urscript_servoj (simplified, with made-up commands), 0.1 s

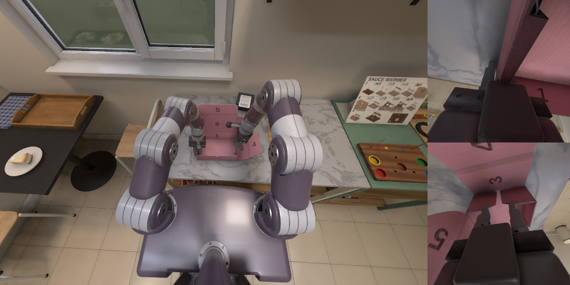R joints -4 45 24 91 29 21 66, 461 -123 97, 1 18 -98, -100 -1 -2, 44. L joints -12 62 26 69 1 41 10, 418 111 20, -31 5 -95, -1 -100 -5, 20. Torso joints 780. Base. Camera 7 1 860, 50 2 -86, 3 -100 0
right: servoj([-0.0698, 0.7837, 0.4271, 1.5796, 0.5045, 0.3664, 1.1579])
right: rq_move(137)
left: servoj([-0.2020, 1.0882, 0.4493, 1.2057, 0.0242, 0.7214, 0.1755])
left: rq_move(200)
set_torso([0.780])
set_base([0.000, 0.000, 0.0000])

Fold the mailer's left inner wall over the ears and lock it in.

right: servoj([-0.0241, 0.7111, 0.4028, 1.6128, 0.4231, 0.4447, 1.0774])
right: rq_move(181)
left: servoj([-0.1947, 1.1602, 0.4152, 1.1449, 0.0322, 0.8154, 0.1606])
set_base([0.000, 0.000, -0.0001])
